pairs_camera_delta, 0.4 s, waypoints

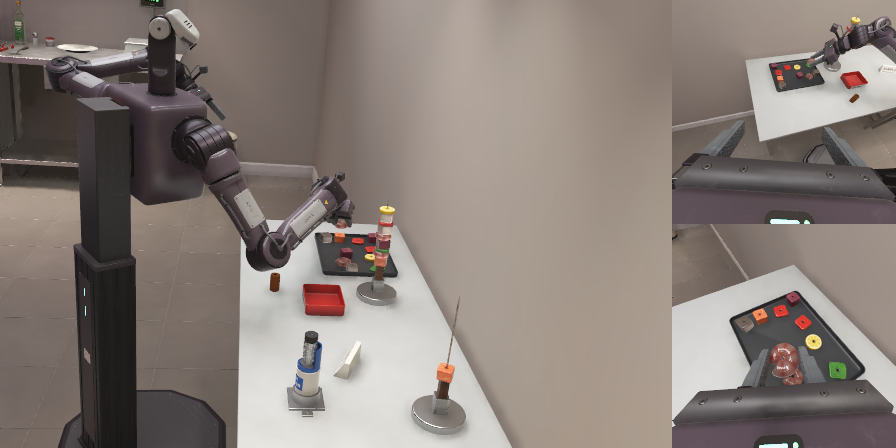R 19 -6 2230, 24 45 86, 94 12 -33, 41. L -402 -348 2350, 66 74 13, -21 34 -92, 110. Base. Camera 950, 10 -93 -37

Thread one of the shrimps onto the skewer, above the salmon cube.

R: position x=+5 y=-3 z=-104 rotation rx=-2.2 ry=+7.1 rz=-0.9 grip=-2 | L: position x=+0 y=+0 z=+0 rotation rx=+0.1 ry=+0.0 rz=+0.0
